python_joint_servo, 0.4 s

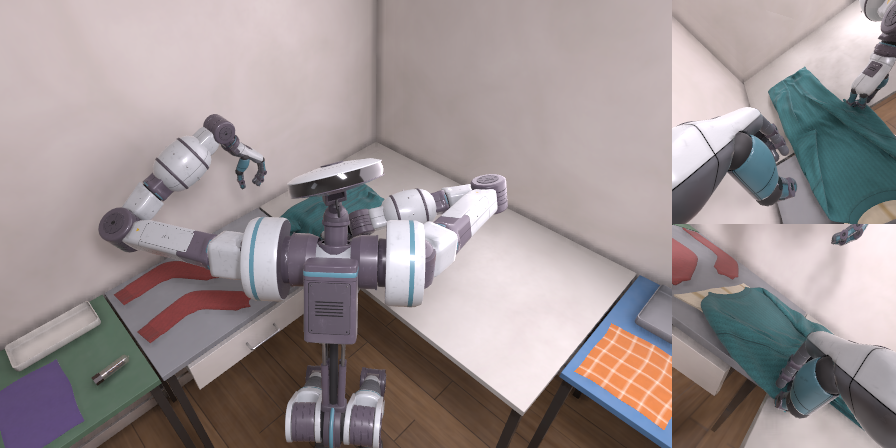R joints 114 39 -104 144 36 -63 65, 436 57 33, 2 3 -100, 60 80 4, 10, tips 21 42 154, 30 71 156, 6 73 154. L joints 102 79 -46 122 100 -89 1, 550 369 288, -17 17 -97, -72 65 24, 40, tips 21 -28 153, 30 -88 154, 6 -88 154. Torso joints 369. Base. Camera -788 -133 1292, 74 10 -66, 9 -99 -5
right.servo_j([1.990, 0.672, -1.820, 2.512, 0.625, -1.107, 1.129])
right.gripper.move(0.010)
right.move_thumb(0.021, 0.042, 0.154)
right.move_index(0.030, 0.071, 0.156)
right.move_middle(0.006, 0.073, 0.154)
left.servo_j([1.787, 1.381, -0.811, 2.129, 1.738, -1.561, 0.017])
left.gripper.move(0.040)
left.move_thumb(0.021, -0.028, 0.153)
left.move_index(0.030, -0.088, 0.154)
left.move_middle(0.006, -0.088, 0.154)
torso.move(0.369)
base.move(0.000, 0.000, 0.000)

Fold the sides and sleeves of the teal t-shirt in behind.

right.gripper.move(0.042)
right.move_thumb(0.022, 0.026, 0.153)
right.move_index(0.030, 0.089, 0.154)
right.move_middle(0.006, 0.089, 0.154)
left.move_thumb(0.021, -0.027, 0.153)
left.move_middle(0.006, -0.089, 0.154)
